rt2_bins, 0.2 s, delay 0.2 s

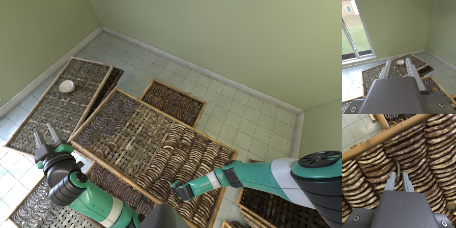R 105 80 291, 9 28 -96, 95 -31 0, 17. L 624 198 763, 99 0 -15, 0 -100 0, 33. Base. Camera 238 -41 1158, 25 -26 -93, -73 -69 0

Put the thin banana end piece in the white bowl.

0 128 129 119 119 130 129 200 128 128 128 128 128 128 150 128 128 128
